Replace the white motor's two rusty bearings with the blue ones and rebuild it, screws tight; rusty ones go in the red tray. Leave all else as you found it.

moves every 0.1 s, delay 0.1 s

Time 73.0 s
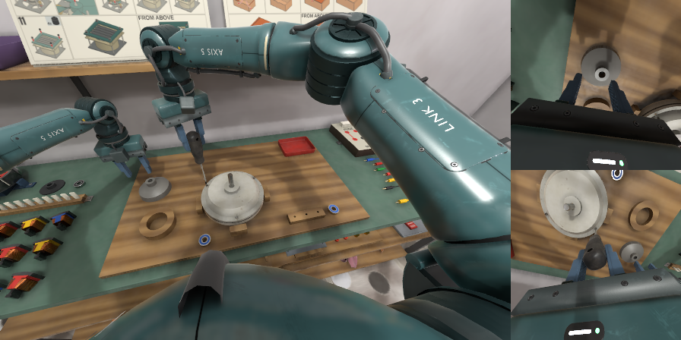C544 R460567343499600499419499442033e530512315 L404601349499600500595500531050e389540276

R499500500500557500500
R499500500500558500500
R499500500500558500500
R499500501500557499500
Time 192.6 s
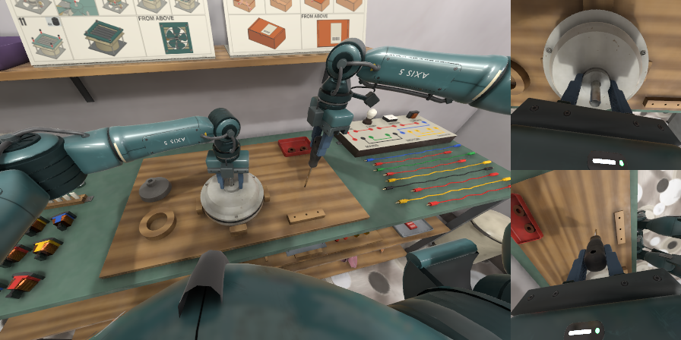C544 R544572345500600500521500402032e607521303 L482603337498600500600502502047e421541296

L501499500500500499500
L500499500
hold
hold
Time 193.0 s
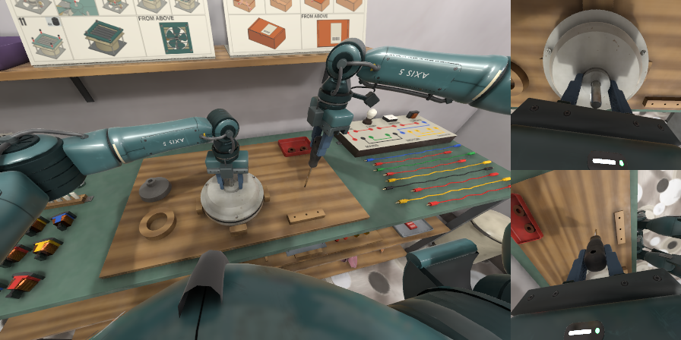C544 R544572345500600500521500402032e607521303 L482604337499600500600501502047e420542295

hold
hold
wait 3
L501498500500500501500
L502497499
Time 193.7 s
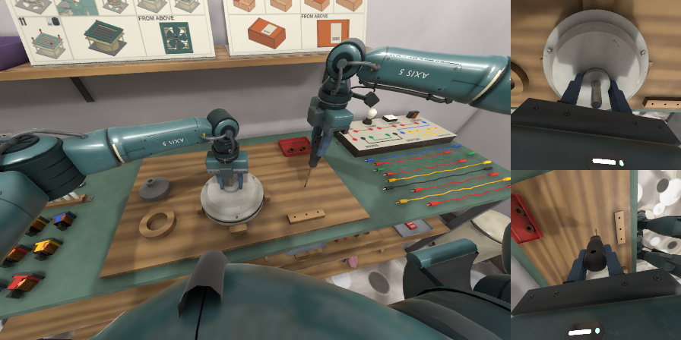C544 R544572345500600500521500402032e607521303 L482604337499600500600501502047e420542295

L501497499500500501500
hold
L500498500
hold
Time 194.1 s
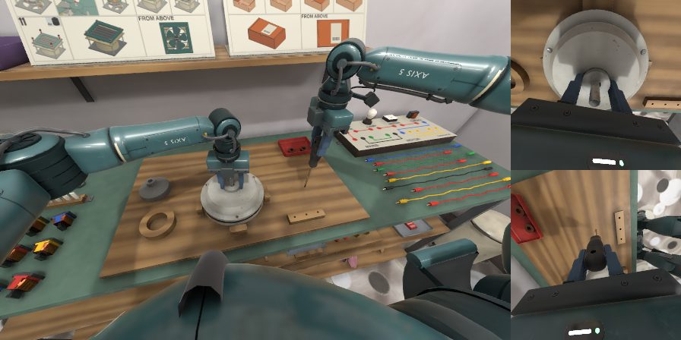C544 R544572345500600500521500402032e607521303 L483603337498600500600502502047e421541296

hold
hold
hold
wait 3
L500499500
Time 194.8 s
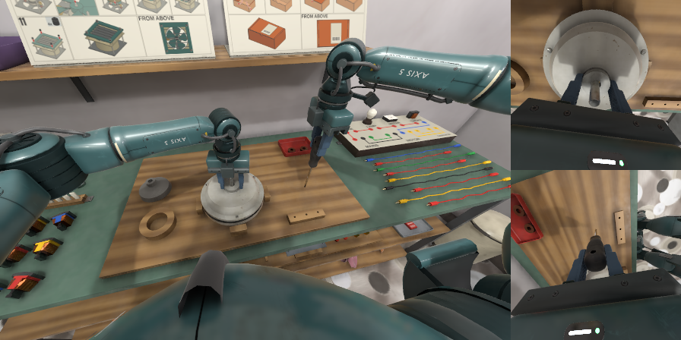C544 R544572345500600500521500402032e607521303 L483603337498600500600502502047e421541296

L500500500500501499500
hold
L500499499500500499500
L500499499
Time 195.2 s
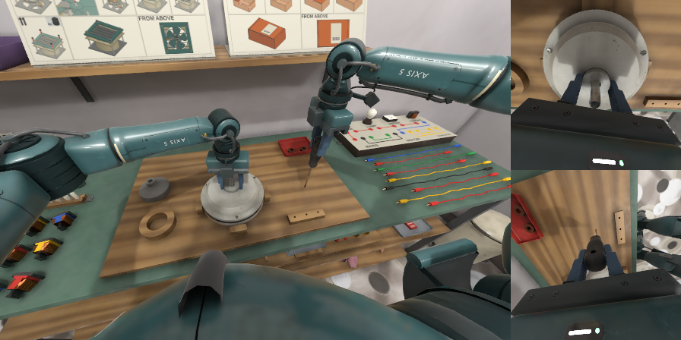C544 R544572345500600500521500402032e607521303 L483603337499600500600501501047e421542295

L500499500
hold
hold
hold
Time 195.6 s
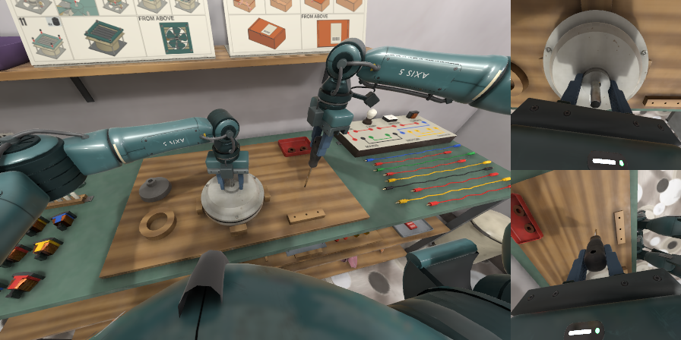C544 R544572345500600500521500402032e607521303 L483604337500600500600500501047e420542295

hold
hold
hold
L500497500500499500500
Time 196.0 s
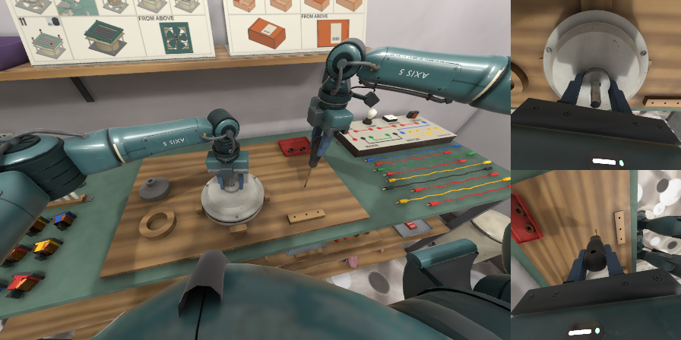C544 R544572345500600500521500402032e607521303 L483604337500600500600500501047e420542295

L500495501
hold
hold
hold
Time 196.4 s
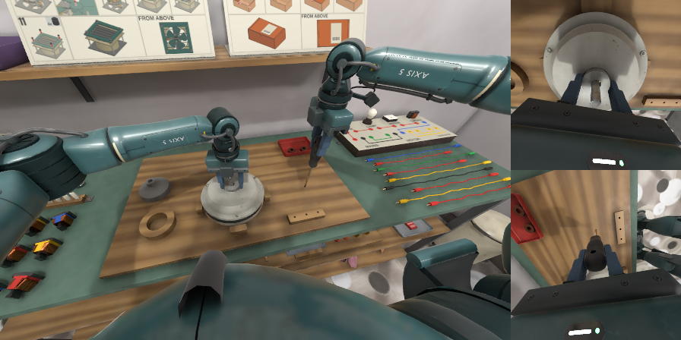C544 R544572345500600500521500402032e607521303 L483603337500600500600500501047e421542295

hold
hold
hold
hold
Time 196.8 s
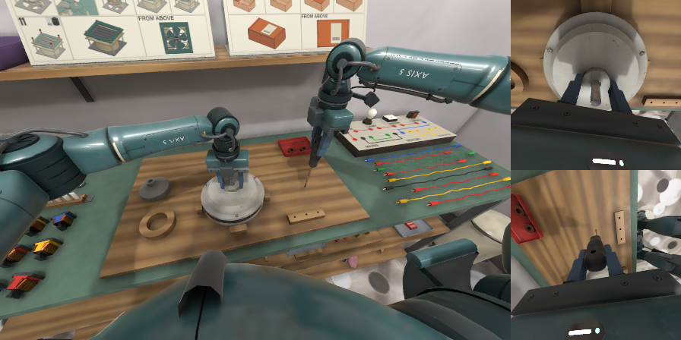C544 R544572345500600500521500402032e607521303 L483603337500600500600500501047e421542295

L499498499
hold
hold
L500495500
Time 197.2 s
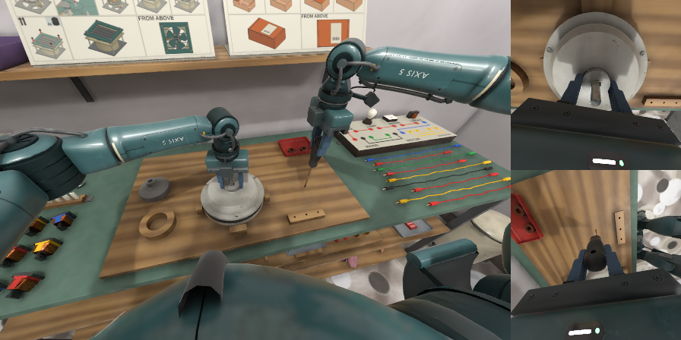C544 R544572345500600500521500402032e607521303 L483603337500600500600500502047e420542295

L500494500
L500494499
hold
hold
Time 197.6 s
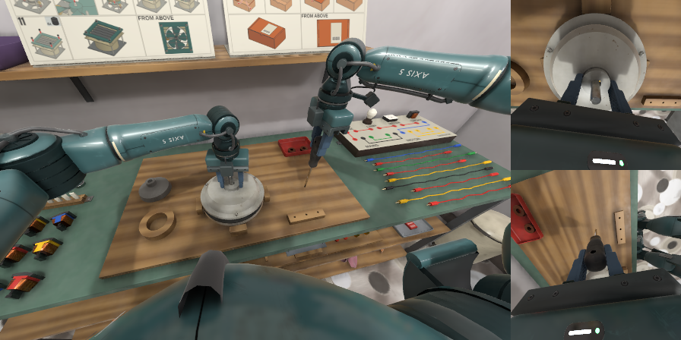C544 R544572345500600500521500402032e607521303 L483602337500600500600500502047e421541295

hold
hold
hold
L499497499
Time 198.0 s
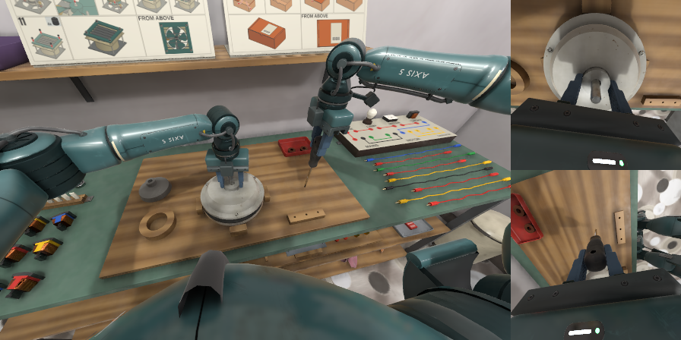C544 R544572345500600500521500402032e607521303 L483602337500600500600500502047e421541295

hold
hold
L500495499
L500493499
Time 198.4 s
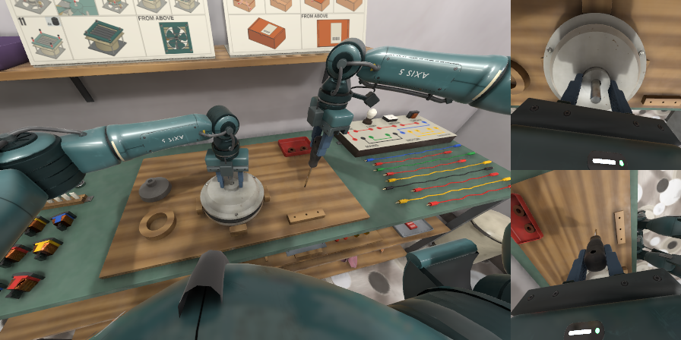C544 R544572345500600500521500402032e607521303 L482602337499600500600501502047e420541295

hold
hold
hold
hold
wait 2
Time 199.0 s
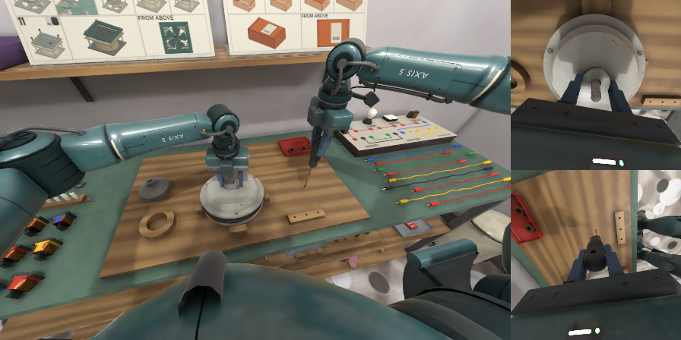C544 R544572345500600500521500402032e607521303 L483601337499600500600501502047e421541295

hold
L499493498
L499492498
hold
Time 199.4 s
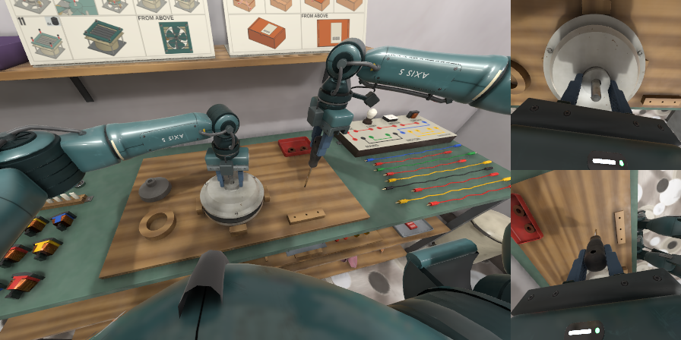C544 R544572345500600500521500402032e607521303 L483601337499600500600501502047e421540295

L499493498
hold
hold
hold
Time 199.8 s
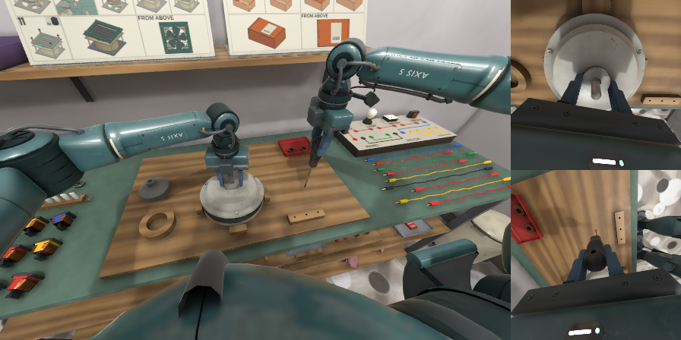C544 R544572345500600500521500402032e607521303 L482600337499600500600501502047e420540295

hold
L501499500500500500490
hold
L500499500
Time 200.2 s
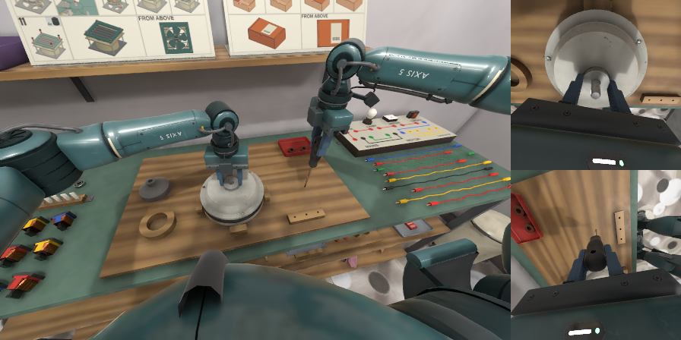C544 R544572345500600500521500402032e607521303 L482599337500600500600500502044e420540295

hold
hold
hold
L500499500498500500500
L500499500497501500500
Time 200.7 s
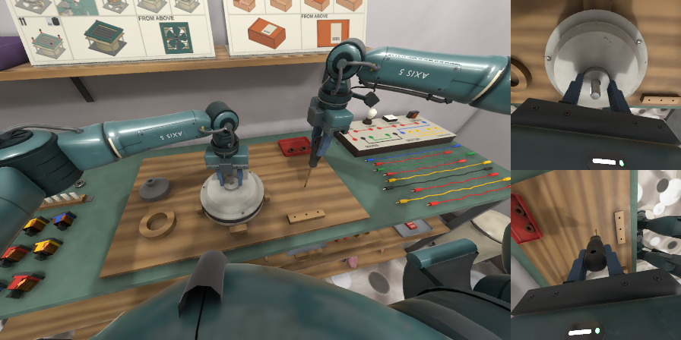C544 R544572345500600500521500402032e607521303 L482599337500600500600500502044e420540295

L500501499
L500502500
L500502500
L500502500
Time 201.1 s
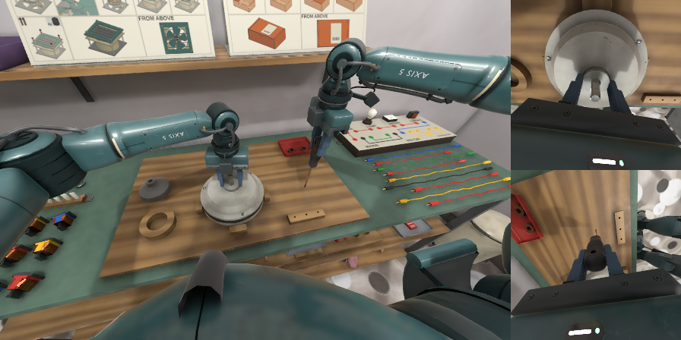C544 R544572345500600500521500402032e607521303 L482601337500600497600500501044e421541296

L500502499
L500502499
L500501500
L500501500
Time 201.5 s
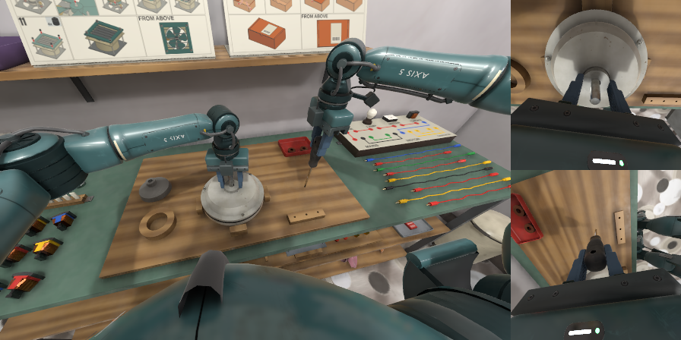C544 R544572345500600500521500402032e607521303 L482602337499600497600501501044e421541296

L500501500
L500501500
L500500500
L500500500
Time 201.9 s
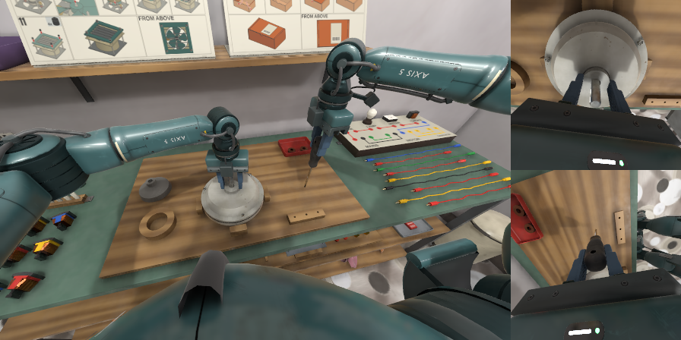C544 R544572345500600500521500402032e607521303 L482603337500600497600500501044e421542296

hold
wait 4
L500500500500500500511
hold
hold
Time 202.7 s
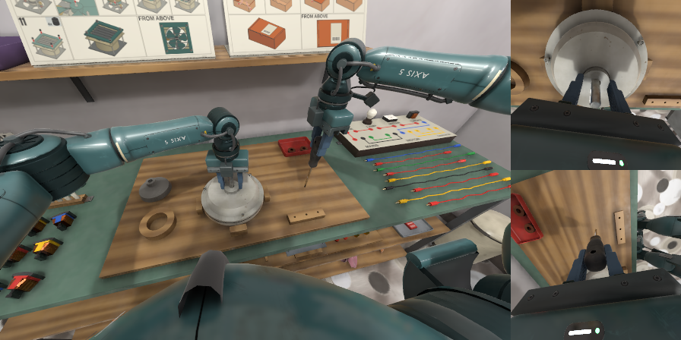C544 R544572345500600500521500402032e607521303 L482603337500600497600501501046e421542296

hold
L500501499500497500500
L500502499501492500500
L500503500502489500500
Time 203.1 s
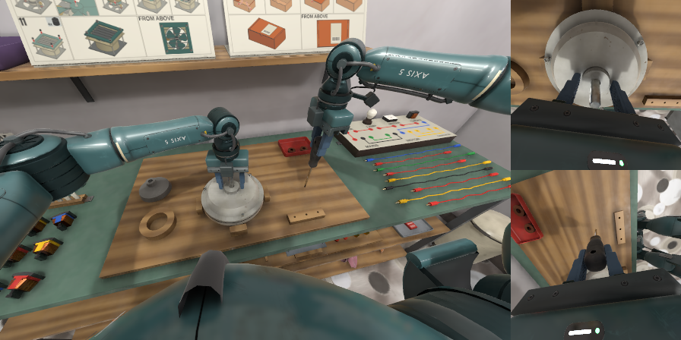C544 R544572345500600500521500402032e607521303 L482603337500600497600501503055e421542296

L500504500502488500500
L500503500502490501500
hold
L500500500500499500500
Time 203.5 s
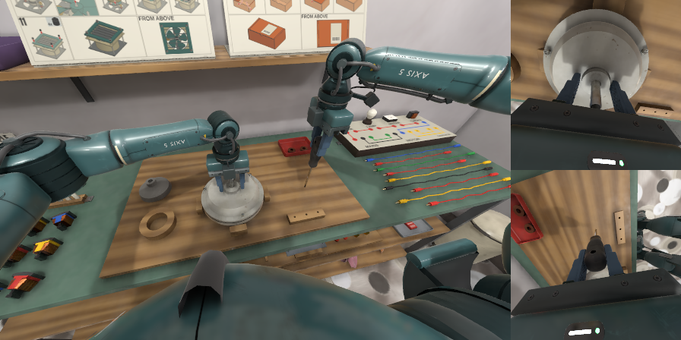C544 R544572345500600500521500402032e607521303 L482605337499600500598501519055e421543295

hold
L500500500500500500480
hold
hold
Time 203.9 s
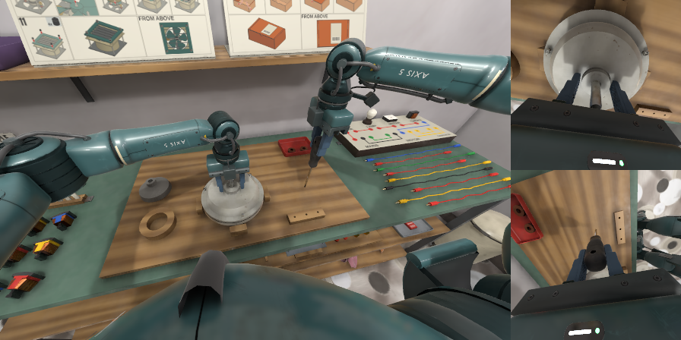C544 R544572345500600500521500402032e607521303 L482605337499600500598501520055e421543295

hold
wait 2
L500499500
L500497500
L500494500
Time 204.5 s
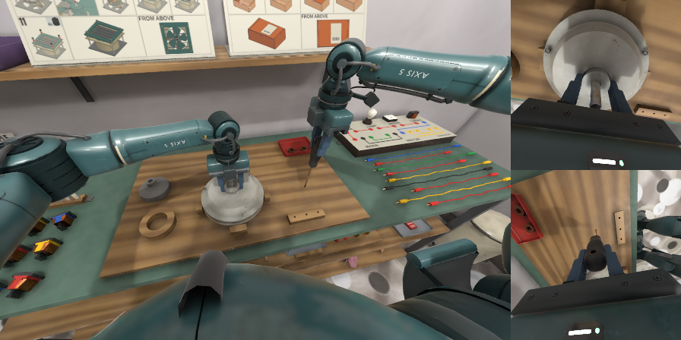C544 R544572345500600500521500402032e607521303 L482605337499600500598501520047e421543295

L500491500
L500490500500502500500
L500489500500505500500
L500489500500507500500
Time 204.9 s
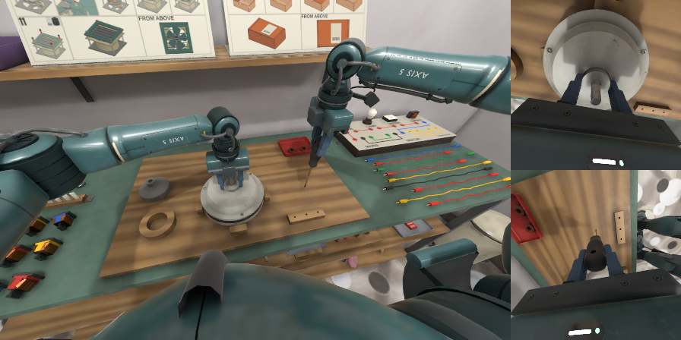C544 R544572345500600500521500402032e607521303 L482602337499600500598501518047e421541295

L500490500500508500500
L500491500500509500500
L500492500500508500500
L500493500500506500500
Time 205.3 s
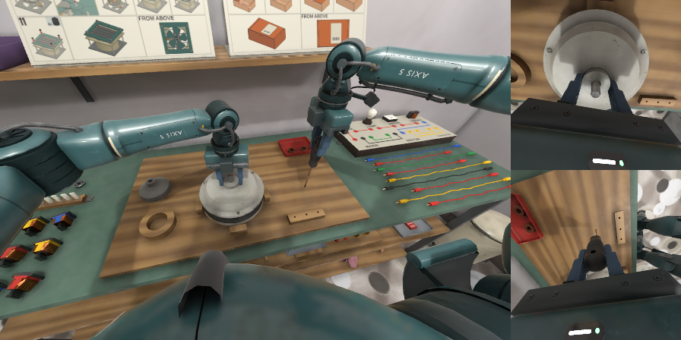C544 R544572345500600500521500402032e607521303 L482598337499600500600501505047e420540295

hold
hold
hold
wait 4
L500501499
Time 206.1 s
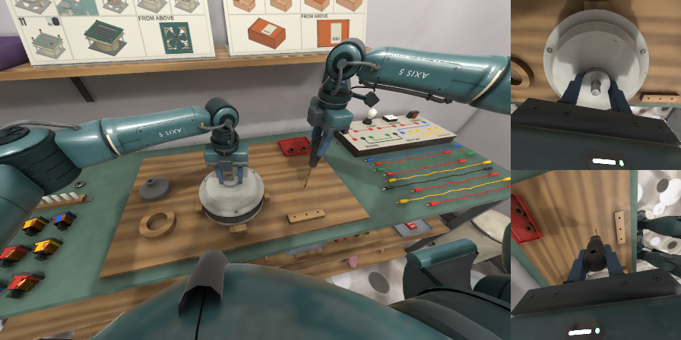C544 R544572345500600500521500402032e607521303 L482597337499600500600501502047e420539295

L500504499
L500507500
L500508500
L500507499
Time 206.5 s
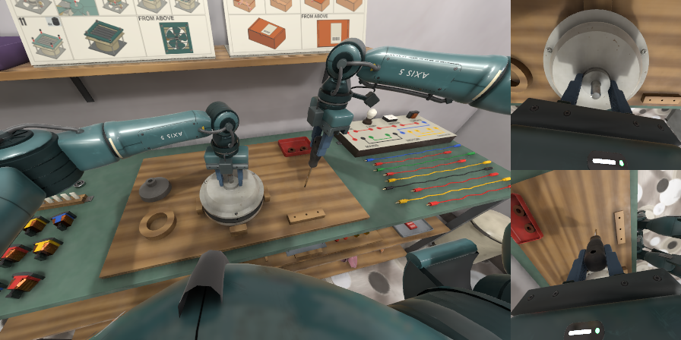C544 R544572345500600500521500402032e607521303 L482600337499600500600501502047e420540295

L500505499
L500502500
hold
hold
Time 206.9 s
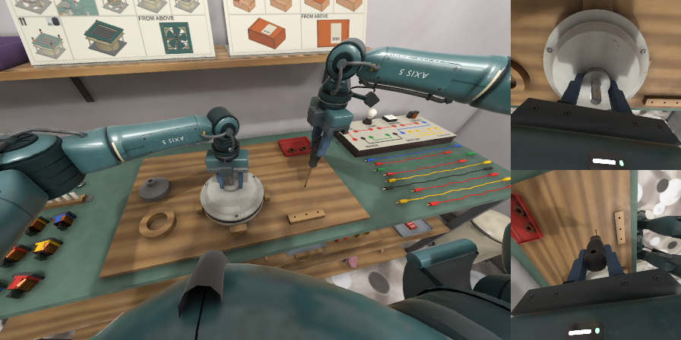C544 R544572345500600500521500402032e607521303 L482602337499600500600501502047e420541295

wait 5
L500499500
hold
L500500500
L500500500
L500500500
L500500500
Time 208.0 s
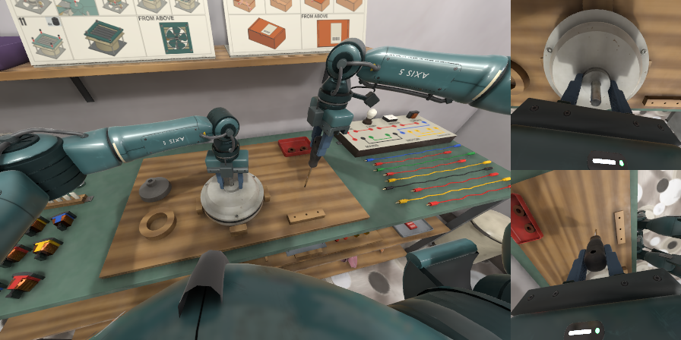C544 R544572345500600500521500402032e607521303 L482603337499600500600501502047e421542295

L500500499
L500500499
hold
hold
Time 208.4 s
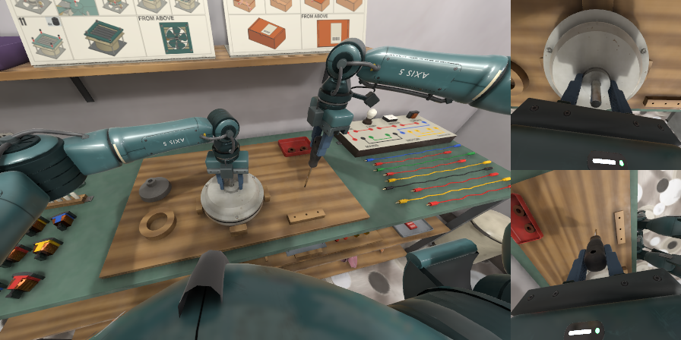C544 R544572345500600500521500402032e607521303 L482604337499600500600501502047e421542295

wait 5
L501499500
L501500500
L500501500
L500501500
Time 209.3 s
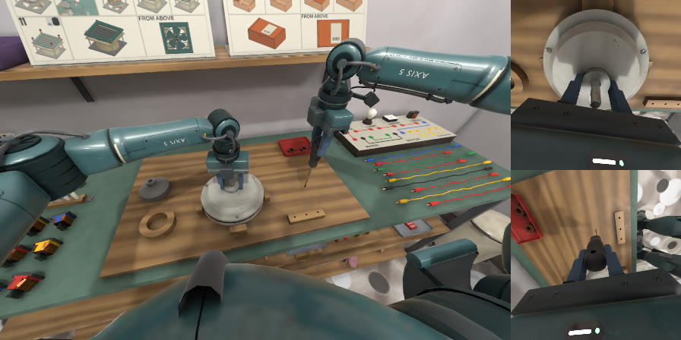C544 R544572345500600500521500402032e607521303 L482604337499600500600501502047e421542295

L500501500
hold
hold
hold
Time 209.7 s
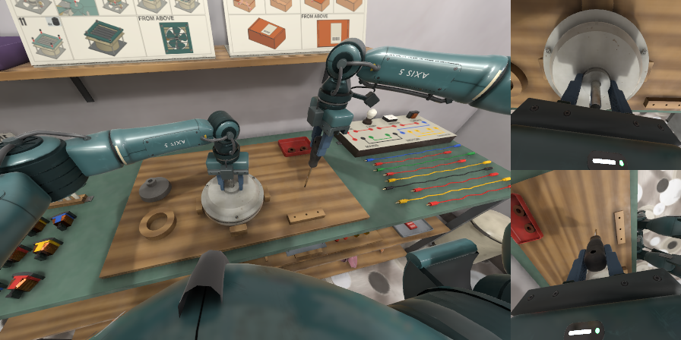C544 R544572345500600500521500402032e607521303 L482605337499600500600501502047e421543295

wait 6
L500500500
hold
hold
L500501500500500500517
hold
hold
hold
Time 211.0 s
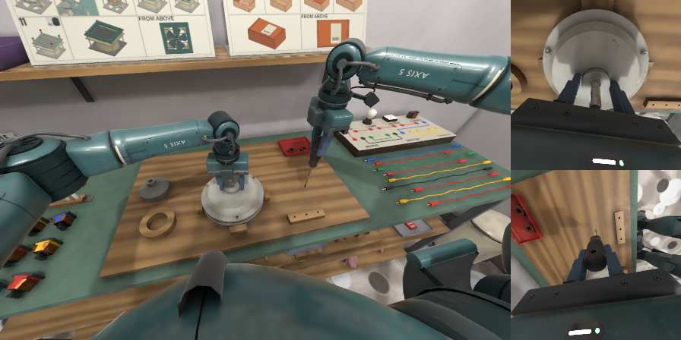C544 R544572345500600500521500402032e607521303 L482605337499600500600501502058e421543295

hold
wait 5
R496496501500498500500 L500495499
R488488502500494500500 L500488499
R477479504500489500500 L499476500
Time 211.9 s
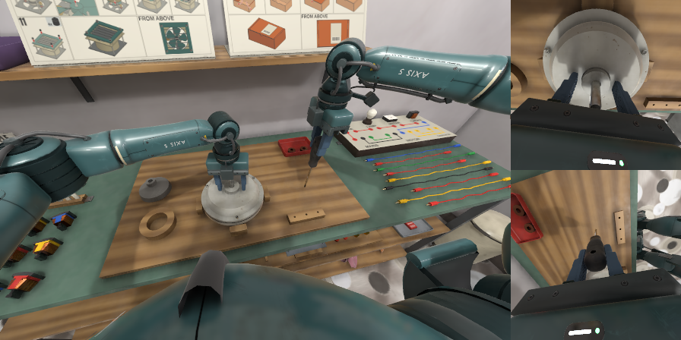C544 R544571345500600500522500402032e607521303 L482604337499600500600501502064e420542295

R469472506500484500500 L498463501
R465475507500475500500 L491462502500499500500
R465485507500464500500 L479472503500497500500
R464494507500455500500e469495515 L465486505500496500500
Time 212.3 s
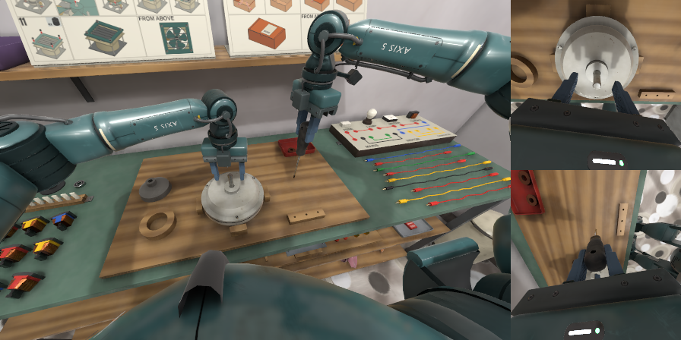C544 R532561347500600500546500411032e596516310 L481591337499600500600501502064e419536295

R464499507500450500500e469497514 L455498507500495500500e471495487
R465499507500449500500 L449505508500495500500
R465500507500449500500 L448508508500495500500
R465500506500448500500 L449511508500494500500
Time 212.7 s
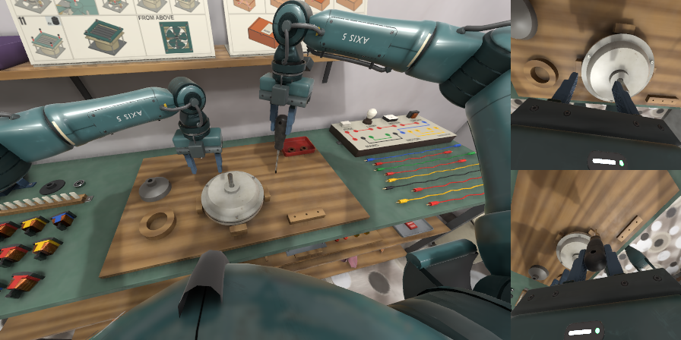C544 R516559350500600499593500463032e583515316 L463588340500600500600500509064e407533290

R465500506500448501500 L449512508500494500500
R471502505500455501500 L449511508500494500500
R482507503501466500500 L448511509500495500500
R491508502501479500500 L449511509500495501500
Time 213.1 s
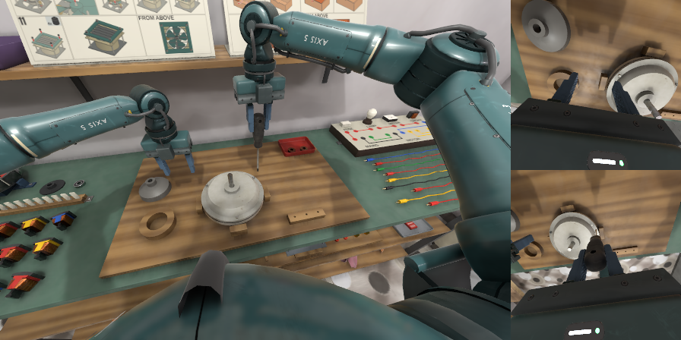C544 R502560353499600499594501535032e569517321 L440593343500600500598500518064e396536283

R497504501500491500500 L450511508500494501500
L450511508500494500500
L449511508500495500500
L458509507500496500500
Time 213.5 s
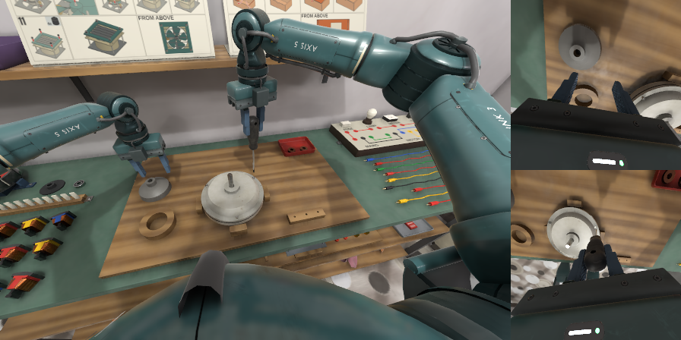C544 R499562353500600500585500552032e567518321 L418598347500600500597501526064e390539277

L470506505501497500500
L484503503501498501500
L493501501
hold
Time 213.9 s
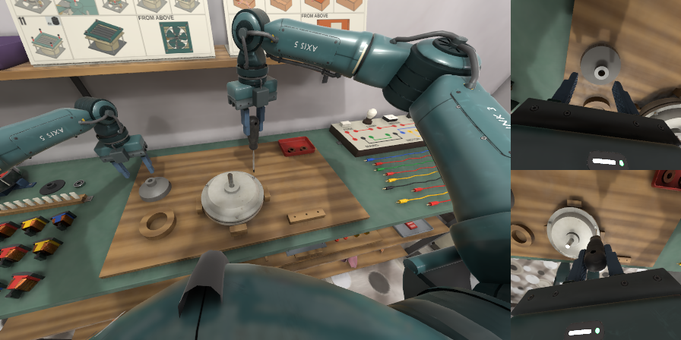C544 R499562353500600500585500552032e567518321 L404601349500600500595500531064e389540276

hold
hold
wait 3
R500506500
R499511500e501502500
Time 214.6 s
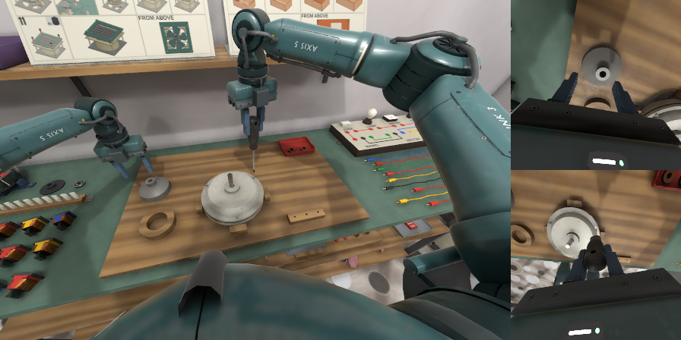C544 R499562353500600500585500552032e567518321 L404601349499600500595501531064e389540276

R499513500e501502500
R500511500
R500511499
R500509500
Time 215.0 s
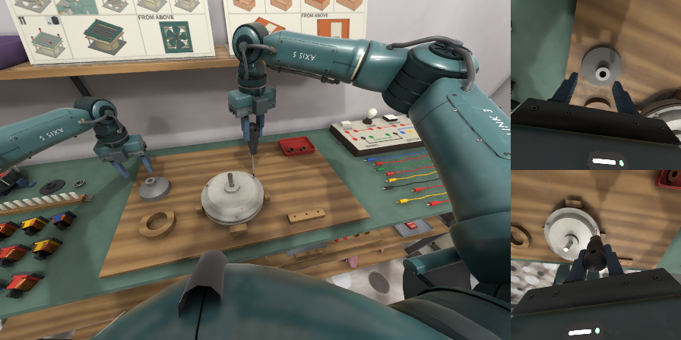C544 R499568353500600500585500552032e567520322 L404601349499600500595501531064e389540276

R500505500
hold
hold
R501503501499523500500
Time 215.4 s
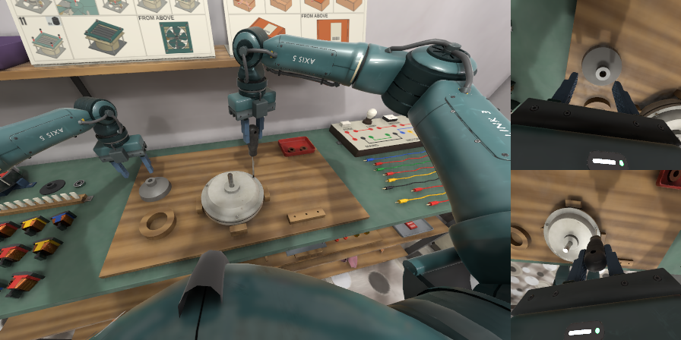C544 R499569353500600500585500552032e568520322 L404601349499600500595501531064e389540276

R501503501499547500500
R501503500500557500500
R501503500500559500500
R501503500499558500500e500494499
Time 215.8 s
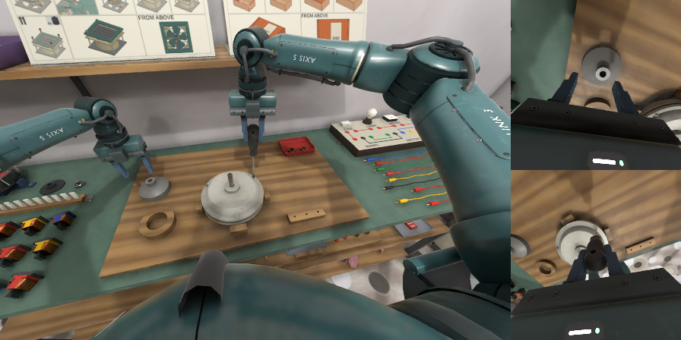C544 R499568353500600500599500489032e568520322 L404601349499600500595501531064e389540276

R501503500499558500500
R500503499500558499500
R500503499500559499500
R501503500499558500500
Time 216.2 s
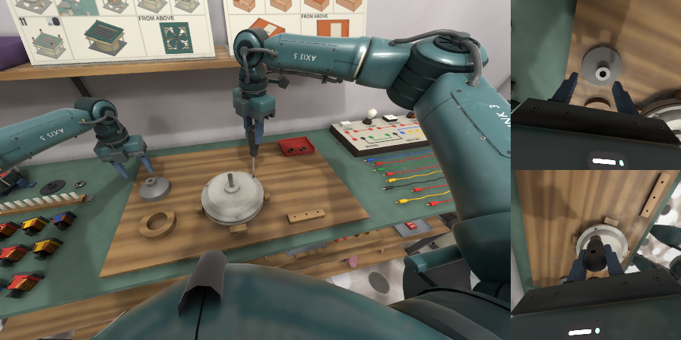C544 R499569353500600500557500418032e568517321 L404601349499600500595501531064e389540276

R501503500499558500500e500493498
R500502499500558500500
R500502499500558499500
R500502499500558500500
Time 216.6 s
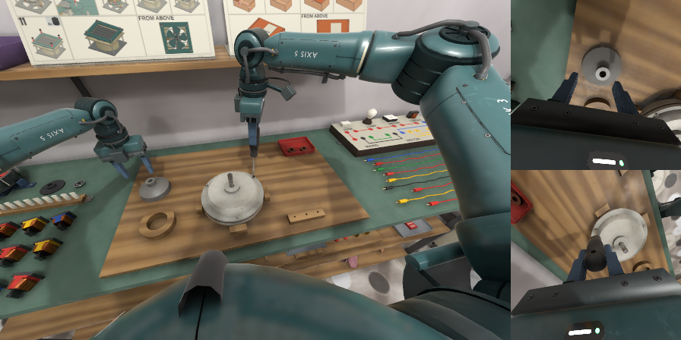C544 R499569353499600499475499403032e568515320 L404601349499600500595501531064e389540276

R500502499500558500500
R499502499499558500500e498491497
R499502500499557499500
R499502500499558499500
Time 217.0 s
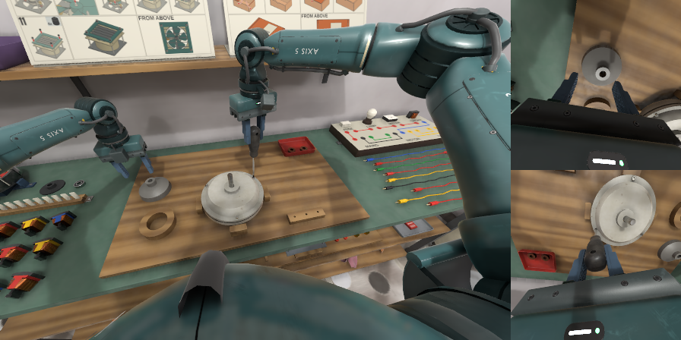C544 R499569353499600499411499455032e568511319 L404601349499600500595501531064e389540276

R499502499500558500500
R499502499500558500500
R499502500499558500500
R499502501499558499500e495491497
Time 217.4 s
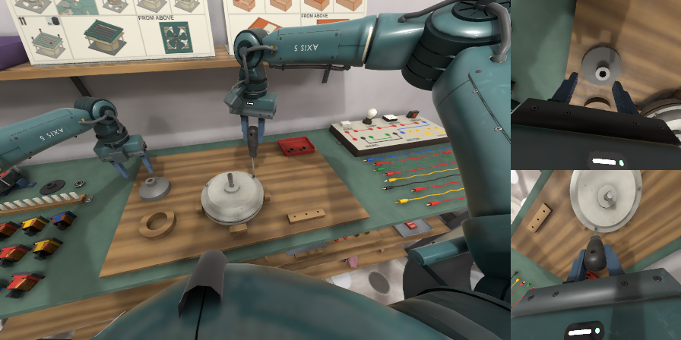C544 R499569353499600500408499538032e567508318 L404601349499600500595501531064e389540276

R499502500499554499500
R499502500500534500500
R500502500500513500500
R500502500
